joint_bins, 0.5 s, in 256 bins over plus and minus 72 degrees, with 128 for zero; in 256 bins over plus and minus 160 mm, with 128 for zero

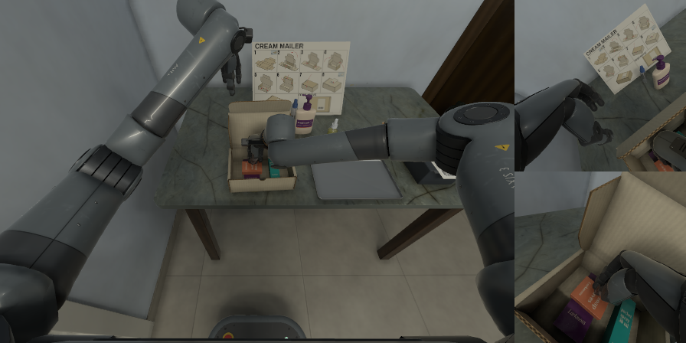R joints 82 42 -100 95 53 -38 82, 623 17 802, -11 18 -98, 97 24 -7, 0, tips 16 45 122, 24 51 124, 6 47 122, -13 48 118. L joints 64 24 -29 79 35 -89 39, 717 71 1030, 0 -8 -100, -100 7 0, 49, tips 17 -14 124, 27 -80 125, 6 -80 124, -16 -81 121. Torso joints 582. Base. Head 0 50. Camera 123 0 1333, 65 0 -76, 0 -100 0

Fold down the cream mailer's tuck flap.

128 128 128 128 128 128 128 0 124 110 139 129 139 135 128 134 131 128 128 128 146 108 115 100 122 133 136 131 128 128 128 128 128 128 128 128 128 128 128 128 128 128 128 128 128 128
